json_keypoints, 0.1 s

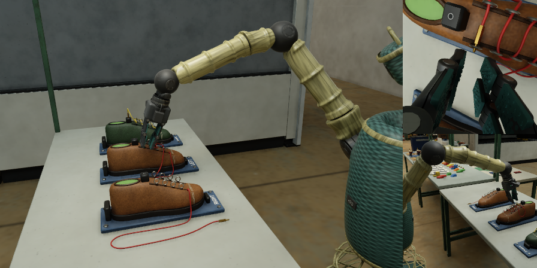R 894 -200 968, 35 5 -94, -91 -20 -35, 22. Camera 767 969 1426, -6 -94 -35, -100 7 -1
{"arm": {"points": [851.9, -206.9, 1080.4, 912.7, -196.2, 975.3, 874.3, -204.7, 960.6]}}

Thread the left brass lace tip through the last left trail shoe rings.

{"arm": {"points": [852.7, -206.8, 1077.9, 913.6, -195.9, 973.0, 875.2, -204.3, 958.2]}}
